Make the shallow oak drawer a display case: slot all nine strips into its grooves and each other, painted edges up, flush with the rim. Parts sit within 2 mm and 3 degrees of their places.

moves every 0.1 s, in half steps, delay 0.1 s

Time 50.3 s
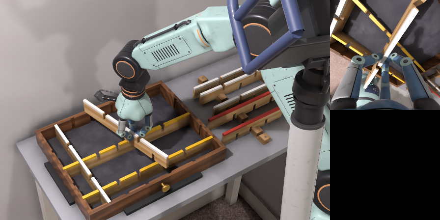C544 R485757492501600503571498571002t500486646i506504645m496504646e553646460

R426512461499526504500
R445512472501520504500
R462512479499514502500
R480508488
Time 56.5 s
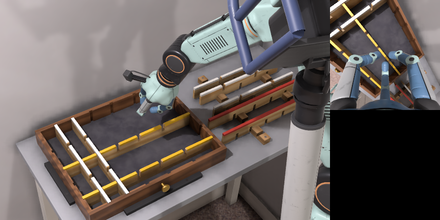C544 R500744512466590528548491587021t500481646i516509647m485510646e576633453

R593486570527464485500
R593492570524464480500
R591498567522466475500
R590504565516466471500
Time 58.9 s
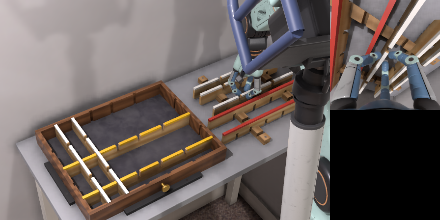C544 R571773557500600500445500584017t500483647i514508647m486508647e583653492

Rt500506500i495497500m505497500
Rt500501499i495497499m505497499
Ri500500499m505497499
Rm506496499
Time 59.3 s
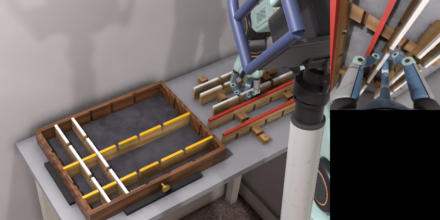C544 R571774557500600500445500584009t500484647i509506647m491506647e583654492

hold
Ri499499500m502498499
Rt500512494i486492492m513491490
Rt500522488i475485481m524485479
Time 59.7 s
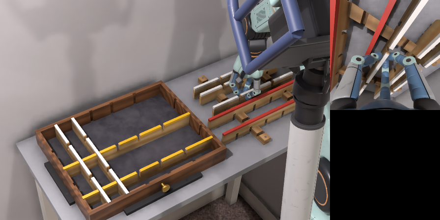C544 R571774557500600500445500584008t500484647i510506646m493505647e583654492

Rt500529482i469482472m530481470
R500490500t500527483i471483474m529482472
R500478500
R500466500
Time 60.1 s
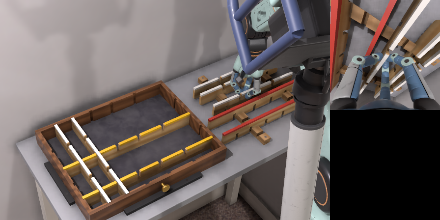C544 R571772557500600500445500584002t500486646i505504644m496504645e583653491

R500456500
R500444500
R496444499
R486460490500494500500
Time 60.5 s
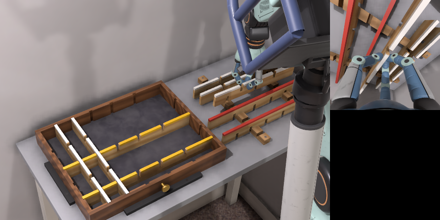C544 R571762557500600500445499584002t500486646i505504644m496504645e584649488

R472478480500486500500
R457486469500478500500
R441488459500472500500
R426490446500464500500
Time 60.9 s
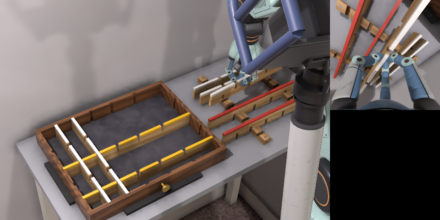C544 R563757552500600501435499576002t500486646i505504644m496504645e583646482

R414488436500456500500
R407490432500454500500
R407492432500454500500
R408496435499456502500
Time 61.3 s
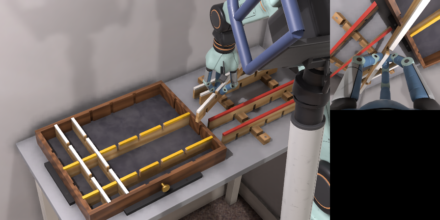C544 R542755536500600501412499548002t500486646i505504644m496504645e576641473

R409496433499454502500
R408498435500454500500
R406500434500456500500
R408504435499456502500
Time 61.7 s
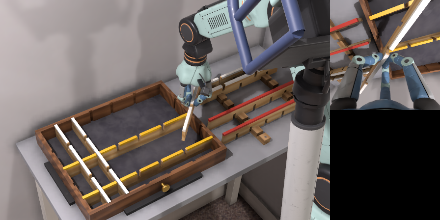C544 R522754521500600502401500515002t500486646i505504644m496504645e569641467

R409504433499454502500
R409506433499454502500
R408508435499456502500
R406510434499456502500
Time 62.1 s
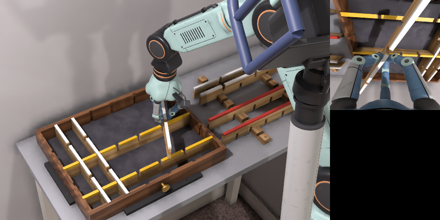C544 R504755508499600501401499485002t500486646i505504644m496504645e563642465

R412512436500456500500
R422514443500460500500
R434514453501468502500
R451512466499476502500
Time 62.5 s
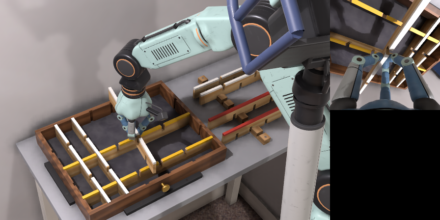C544 R486758495499600502411500455002t500486646i505504644m496504645e553647462

R465512476499482502500
R481508486
hold
hold
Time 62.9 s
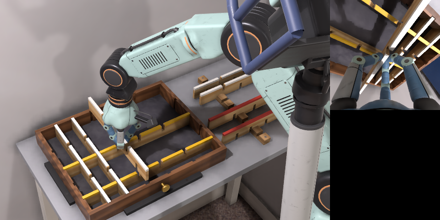C544 R479760490498600501416499446002t500486646i505504644m496504645e548650460

hold
hold
R501506502502500501500
R501510502
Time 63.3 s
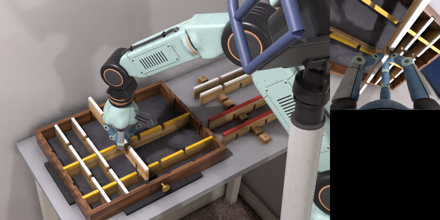C544 R479760490498600502416499446002t500486646i505504644m496504645e548650460

R499514502502500501500
R499514502
R500514500
R500514500
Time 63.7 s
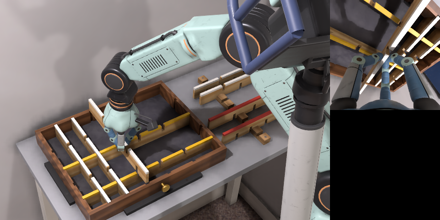C544 R479764491498600503416499446002t500486646i505504644m496504645e547651461

R501510498
R503504497
R504504495
R503506497
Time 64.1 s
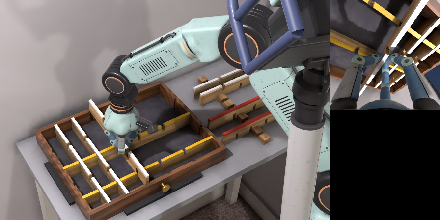C544 R480765490497600503416499446002t500486646i505504644m496504645e546651461

R500506500
R500506500i473483475
hold
R500500500
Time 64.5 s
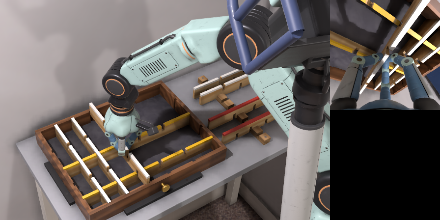C544 R480766490498600503416499446002t500486646i505504644m496504645e546652461

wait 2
R500500500
R500502500
R500506500
R499508502
R499508504
R496506505
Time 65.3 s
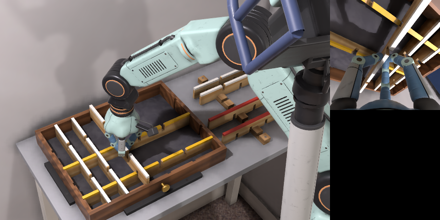C544 R480768490498600503416499446002t500486646i505504644m496504645e545653461

R497506503
R497510503
R499512504
R499512502
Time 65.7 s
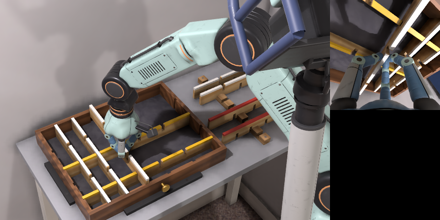C544 R480770490498600502416499446002t500487646i506504644m496504645e544654462

R500508500
R501506498
R501504498
R501506498
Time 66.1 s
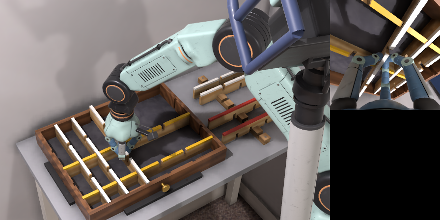C544 R480771490498600503416499446002t500487646i505504644m496504645e544654462

R500506500
R499506502
R499508502
R499512502
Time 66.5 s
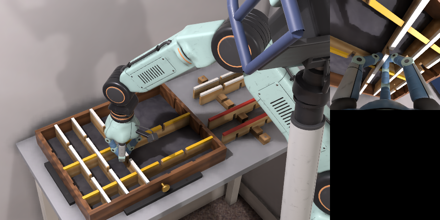C544 R480773490498600503416499446002t500487646i505504644m496504645e543655462

R499512502
R500510500t500520488i478486482m523485480
R500506500t500507497i492495495m509494495
Rt500499500i501500500m499500500
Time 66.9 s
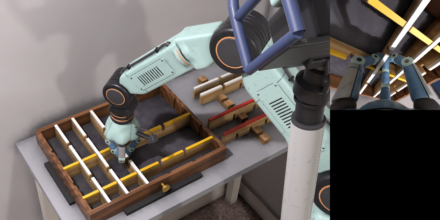C544 R480774490497600503416499446002t500487646i505504644m496504645e543655462

Rt500497500i503501500m497501500
Rt500496500i503502500m496502500
hold
Rt500498500m497501500
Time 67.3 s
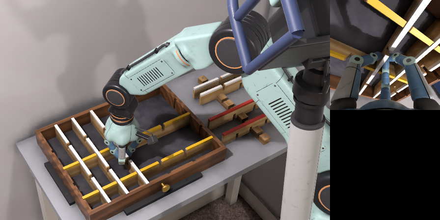C544 R480775490498600503416499446009t500482646i509506645m494506645e543656463

R498498501t500502500
R498488501m496501501
R499476502
R500464500501500498500m496501501
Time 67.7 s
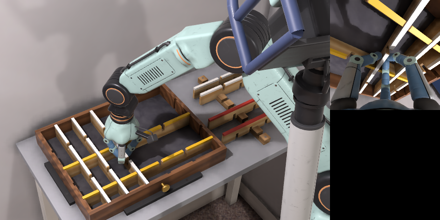C544 R479773490497600503416499446010t500483646i509507645m492507645e543655462

R502454501502500501500m499500500
R511448511506504510500i502501500m497501500
R525448523510510517500t500499500i504501501m496502501
R537450539511518522500t500498500i505502501m496502501
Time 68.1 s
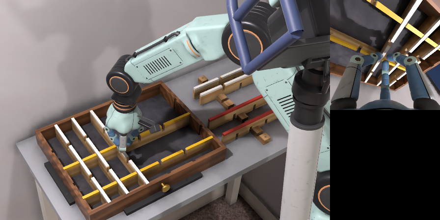C544 R482761493491599507414496449014t500484646i511508645m488508646e551647460

R548450553512524524500i504501502m497501501
R562450567514530525500i503501501
R572452576512534522500
R575458579511536522500m499500500
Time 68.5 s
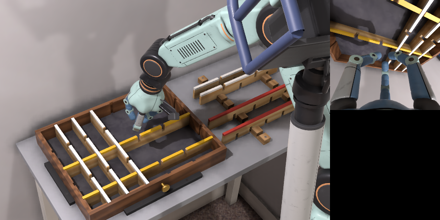C544 R492752506477596518408485465019t500482646i515509646m485509646e563639458

R575464581511536520500
R577472580510536515500
R576478577506536514500
R577482575505536512500
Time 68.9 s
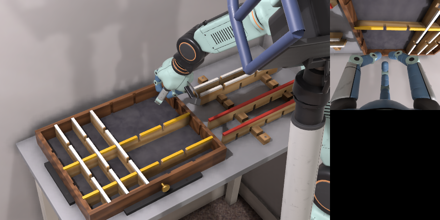C544 R511743526470590533405471492020t500482646i515509646m485509646e578633456

R578488576504536509500
R578492576500536506500
R579498574496536505500
R580504572495536505500
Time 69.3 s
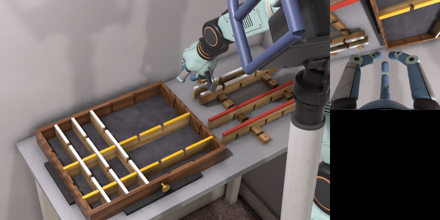C544 R526742540473588540407465514020t500482646i515509646m485509646e581633458

R581510573491536502500
R580514572488536499500
R582518571484536500500
R584526569482536499500
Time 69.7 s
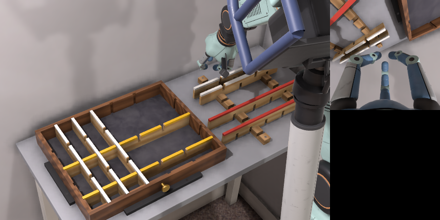C544 R544744556483591538416466542020t500482646i515509646m485509646e582636465

R584532569478536496500
R583538567476536495500
R584544565474536497500
R572546555474532497500
